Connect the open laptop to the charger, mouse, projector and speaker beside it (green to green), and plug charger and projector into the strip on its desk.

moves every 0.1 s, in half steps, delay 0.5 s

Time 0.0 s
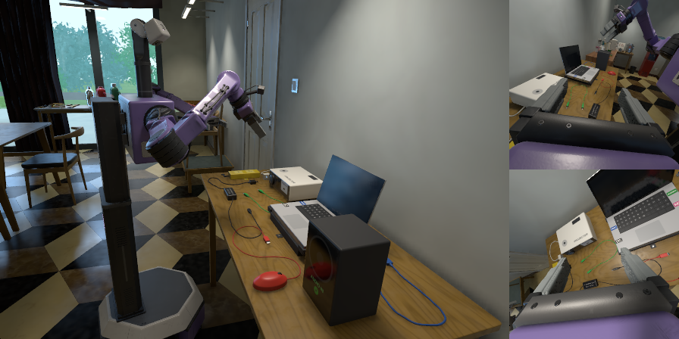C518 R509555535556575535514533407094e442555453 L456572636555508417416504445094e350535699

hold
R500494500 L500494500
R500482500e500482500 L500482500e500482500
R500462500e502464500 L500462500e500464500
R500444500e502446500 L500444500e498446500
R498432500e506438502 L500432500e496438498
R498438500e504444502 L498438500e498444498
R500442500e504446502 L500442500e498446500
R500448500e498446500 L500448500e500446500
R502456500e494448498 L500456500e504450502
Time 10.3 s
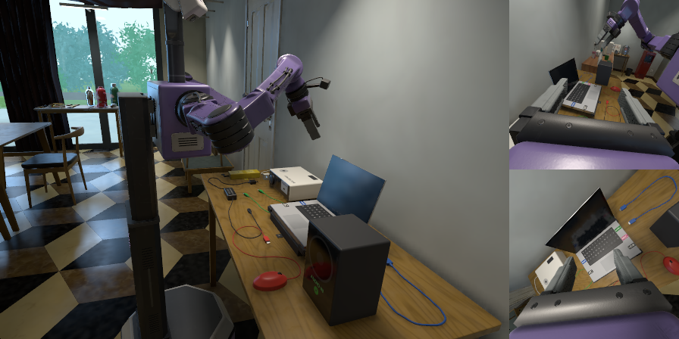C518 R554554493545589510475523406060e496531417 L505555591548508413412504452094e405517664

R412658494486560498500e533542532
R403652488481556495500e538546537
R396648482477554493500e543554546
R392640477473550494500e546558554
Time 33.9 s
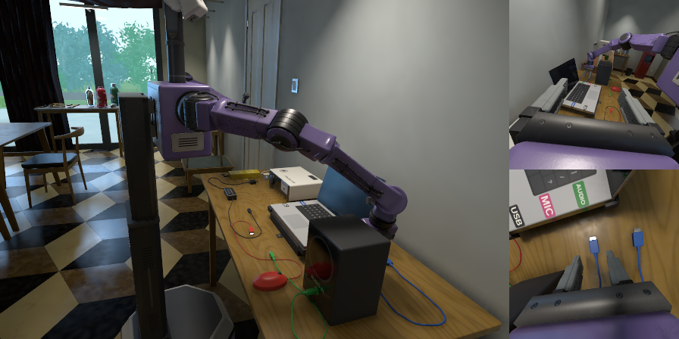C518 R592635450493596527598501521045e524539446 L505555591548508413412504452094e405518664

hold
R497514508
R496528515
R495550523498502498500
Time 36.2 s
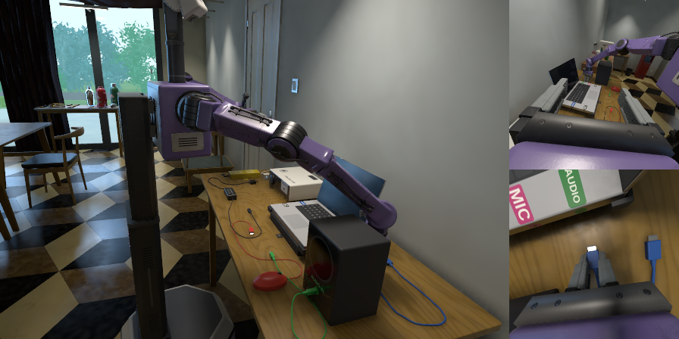C518 R591648454495597525598500521020e525548450 L505555591548508413412504452094e405518664

R530316496529540502500
R534304495533546501500 L500502502500498500492
R538296497536552499500 L512510510505496503500
R540294496538554497500 L526522525507490509469
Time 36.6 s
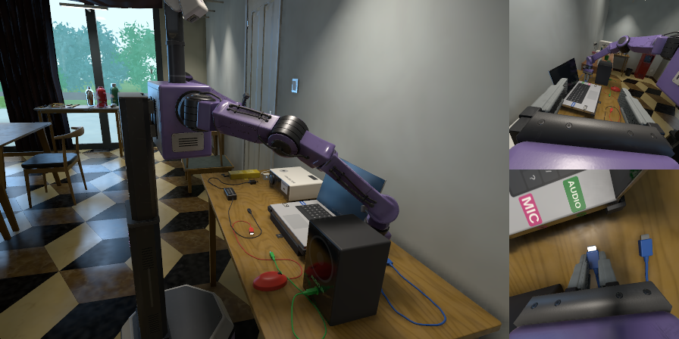C518 R592639454496596527598499517020e524538445 L505555591548508413412504452094e405518664

R540292500540556494500 L554546549515482518500
R542290500541558490500e439472444 L579568571522472527460
R543290504542558486500 L600588593529466532477
R543288506544560482500 L612598607534460538465
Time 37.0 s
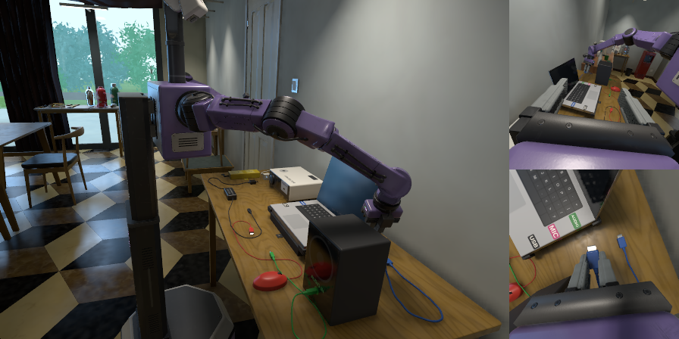C518 R596616454501592538600499500020e520529438 L505555591548508413412504452094e405518664

R544288508545562475500 L618604614536458539500
R544288508544564471500e449552455 L618606620536456541483
R543286506542564468500e463554467 L618606620538456541500
R543284504539566464500e475542481 L618606620538454541500
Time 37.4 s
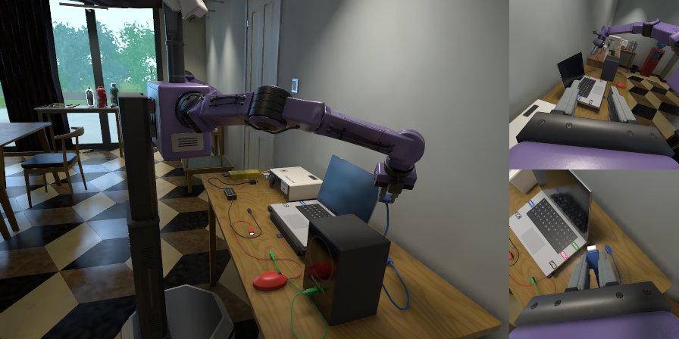C518 R603581453520582554595499468020e508522427 L513562598554519418417499444041e412513663

R540292498535562463500e482520490 L614602617536456539500
R536308499531558463500e493502495 L605594610533458536500
R528346498524546470500e500492498 L586574591528466528500
R518388499517534477500e502492500 L564552566521474521500
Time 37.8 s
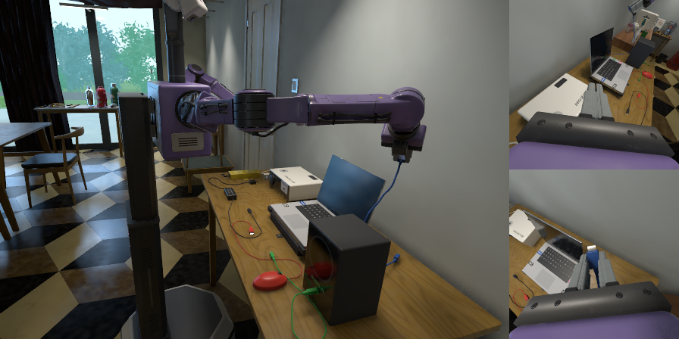C518 R609549455547564560579499439020e500527420 L530577615563544436431495428000e428506657

R510434501510520486500e502496500 L540530539514484512500
L521514519
hold
hold
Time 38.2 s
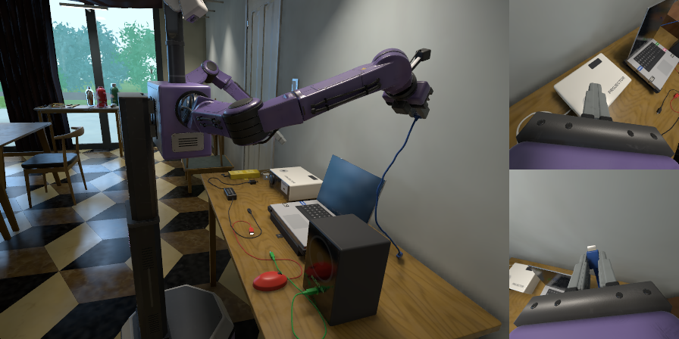C518 R616519455575543550556499417020e498529419 L547593633563567460449496414000e449505646

L500500502
hold
hold
hold
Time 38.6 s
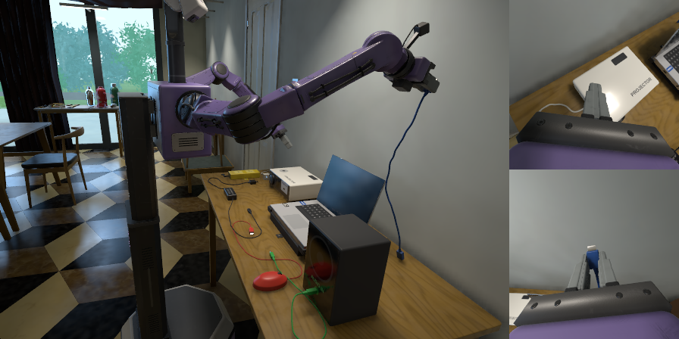C518 R618508454584534543546500411020e498528419 L553598639560574470457499410000e456506641

hold
hold
hold
hold
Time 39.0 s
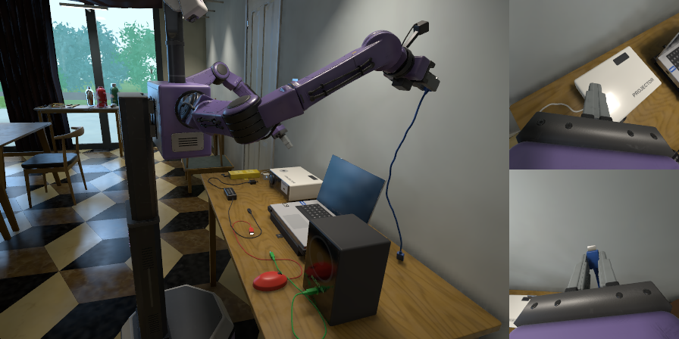C518 R617508454584534543545500411020e498528419 L553598639560574471457500410000e456506641

hold
hold
R493466509502502498500
R485430522503502493500
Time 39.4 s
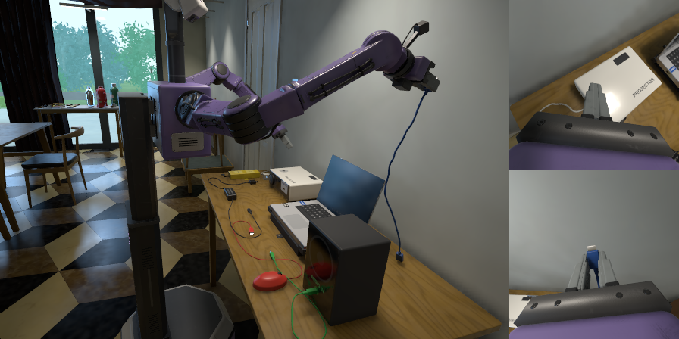C518 R617508454584534543545500411020e498528419 L554598639561574471457500410000e456506641

R468390541505502489500
R452372557504502487500
R429370569505502489500
R411380571505502491500e500486502
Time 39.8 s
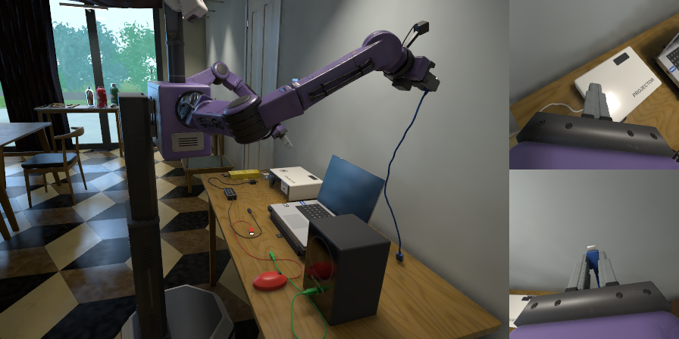C518 R618508454584534543545500411020e498528419 L554598640561574471457500410000e456506641

R393402568502500498500e496496499
R380426564500500502500e495502497
R370450565497496508500
R363470574494492511500
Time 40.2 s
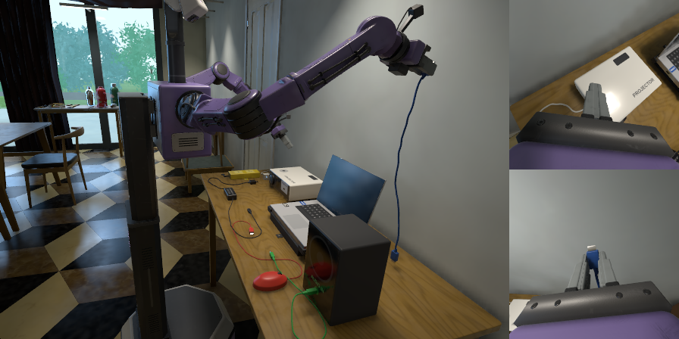C518 R614495459585530542544500410020e499525420 L554598639561574471457500410000e456506641

R362484591492488515500
R364494609490482516500
R369502630490478516500
R378506647490474516500e515456520
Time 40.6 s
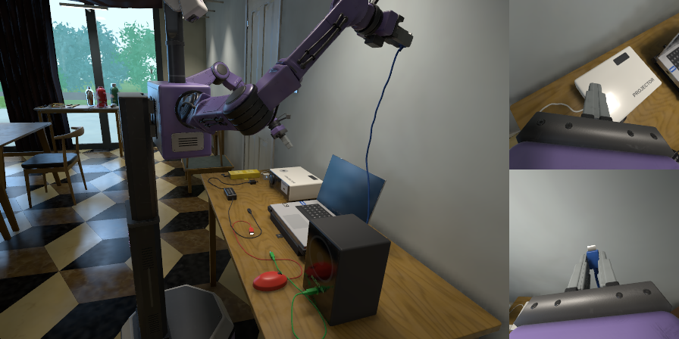C518 R597478471586527542544500410020e498523419 L554598640561574471457500410000e456506641

R387506666492470513500e522444529
R395504681492466513500e530432542
R406502691493464509500
R413500694493462509500
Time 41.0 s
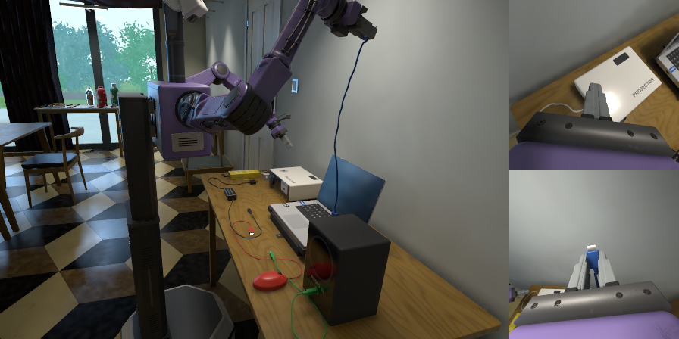C518 R579475482583533545548500412020e497522419 L553598639561574471457500410000e456506641

R418504690495460507500
R421508681495460507500
R422522661495460507500
R423534640493462507500
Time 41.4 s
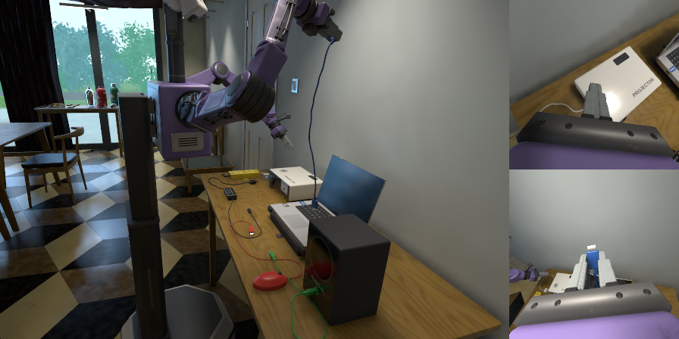C518 R560475508572542555561500421020e501512425 L554598639561574471457500410000e456506641

R424554618493462507500
R428570601491462507500
R436588590493464505500
R446606585493466505500
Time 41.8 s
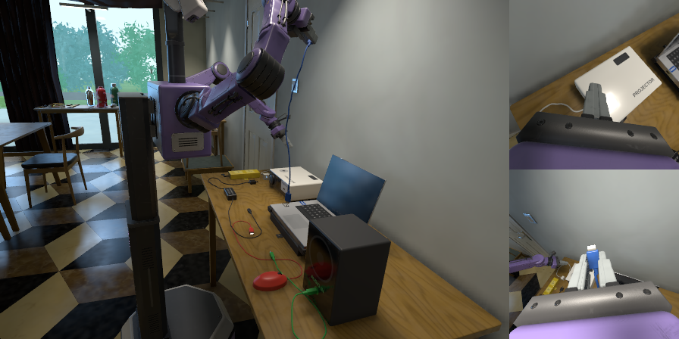C518 R547476536559546567575499434020e506500435 L553598640561574471457500410000e456506641

R459618581494470503500
R470622575496474503500
R481614561498480502500
R488596546498484502500
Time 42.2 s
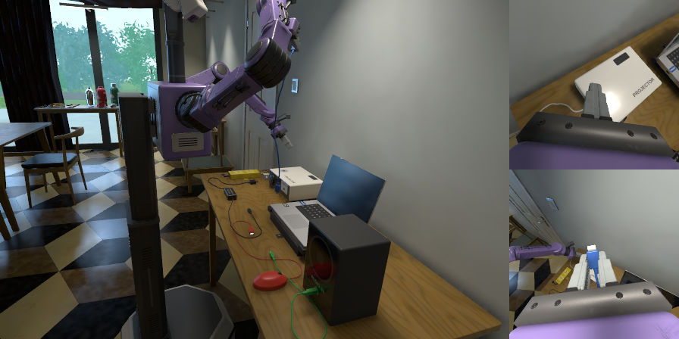C518 R537482553546550574585500448020e509498441 L553598640561574471457500410000e456506641

R494564527
hold
hold
hold
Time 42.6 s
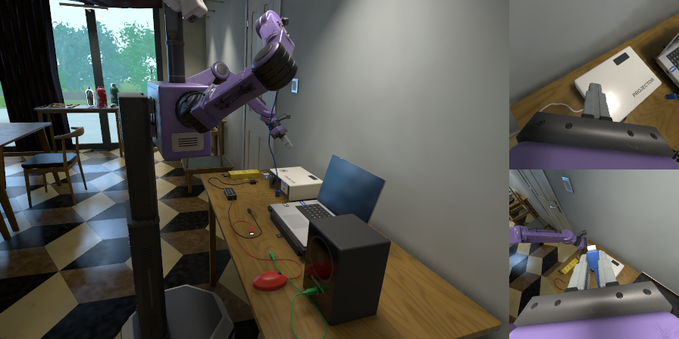C518 R530501567531554578593499464020e515501446 L553598640561574471457500410000e456506641

R498500500
hold
hold
hold
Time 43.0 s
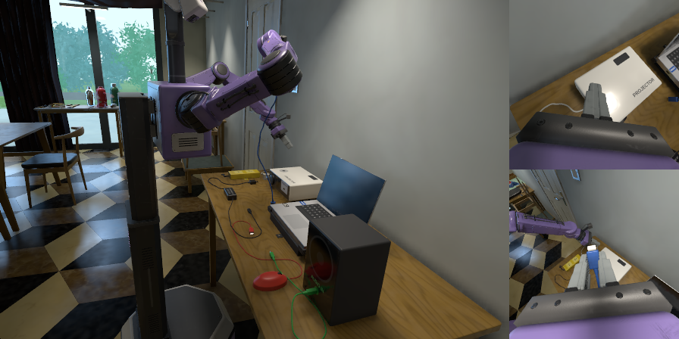C518 R529511572526554580595500469020e517503447 L554598640561574471457500410000e456506641

hold
hold
hold
hold
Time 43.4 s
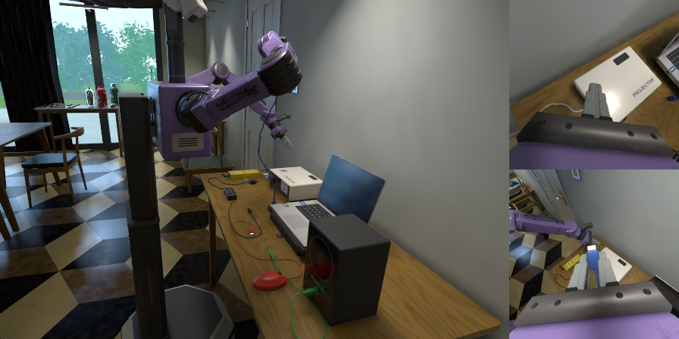C518 R528511572526555580595500469020e517503447 L553598640561574471457500410000e456506641

R500500500
hold
hold
hold
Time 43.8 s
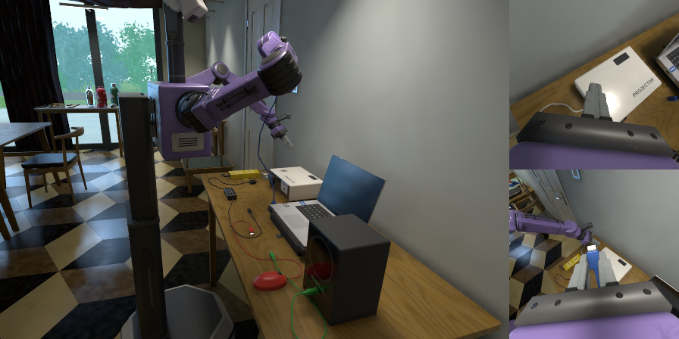C518 R528511572526555580595500469020e517503447 L553598640561574471457500410000e456506641

hold
hold
hold
R499514510498500500500
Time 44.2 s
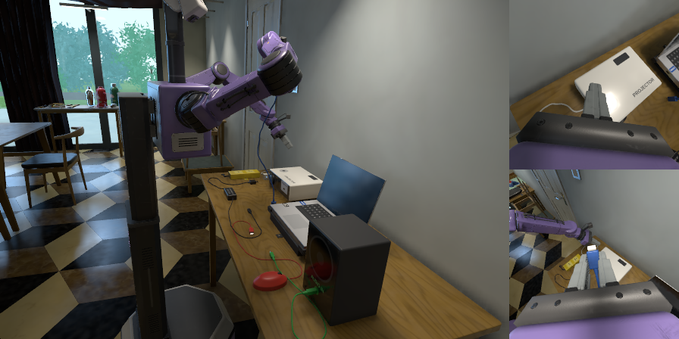C518 R528511572526555580595500469020e517503447 L554598640561574471457500410000e456506641

R501530524496500501500
R501562550492500503500
R502592572488500504500
R501624593483502507500
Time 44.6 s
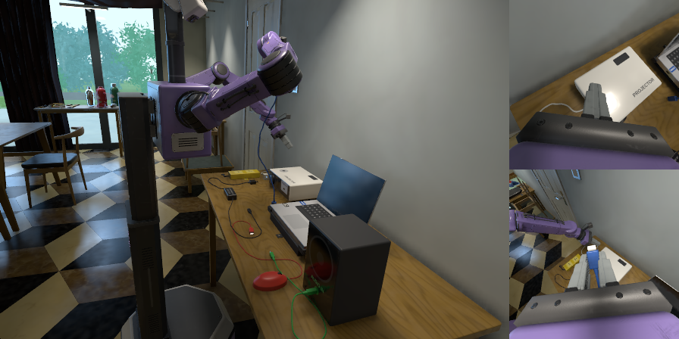C518 R528511572526555580595500469020e517503447 L554598640561574471457500410000e456506641

R496646602479506507500
R490662600475510510500
R483670595473516510500
R476676584471522512500
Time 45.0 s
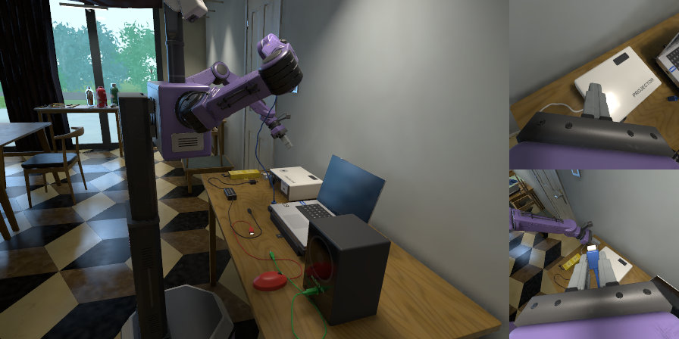C518 R529516576526557578595500469020e519502452 L553598639561574471457500410000e456506641

R470682573469526512500
R466688555468530515500
R463692538466536517500 L500500498
R462694514467542521500 L505506491500498500500
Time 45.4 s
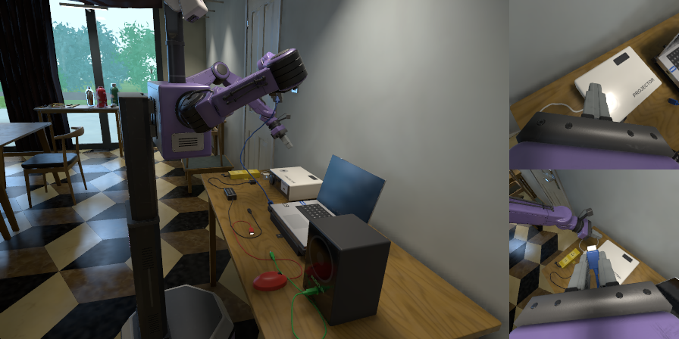C518 R528538591525566571594500466020e525500471 L554598640561574471457500410000e456506641

R462696491467546523500 L513514480500494500500
R465694469467550525500 L527530462500486500500
R473692451469554527500 L539546446500480500500
R487686437473556526500 L549560430500474500500
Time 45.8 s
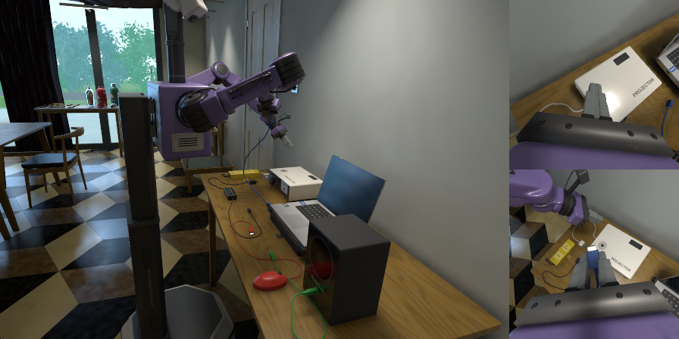C518 R525561601528577558590501456020e526502488 L553598640561574471457500410000e456506641

R506676426479556525500 L556566423500472500500
R533660418485554520500e514584500 L555570421500472500500
R554642415490552514500 L550572426502474500500
R566616426495546507500 L538572442502480500500
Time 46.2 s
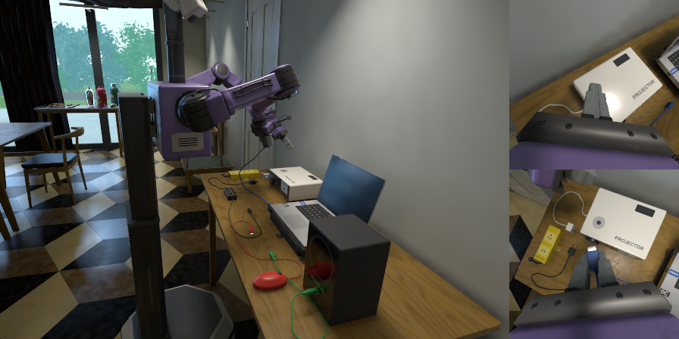C518 R519595601529590534575501434020e525514509 L556600637562574473461500408000e459507639

R564592442498536502500 L527570460500486500500
R550562467498526500500 L515558480500492500500
R534540485500516500500 L507546491
R520520497 L501536496
